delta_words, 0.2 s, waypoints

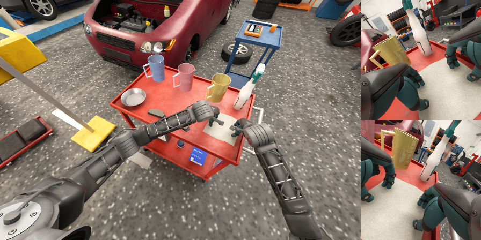R 295 580 299, -11 99 9, 50 -2 87, 38, tips 16 20 124, 24 73 125, 6 72 124, -10 41 66. L 184 579 361, 15 99 -6, -50 2 -87, 38, tips 16 -21 125, 24 -73 126, 7 -74 125, -10 -41 66. Camera 1445, 0 84 54, 100 0 0

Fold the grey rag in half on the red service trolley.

R right 2 down 10 near 5 tipaway 0 close 8t499505500i500495500m500498501r500500500 L left 4 down 10 near 1 tipaway 1 close 10t499495500i500506500m500505500r500500500
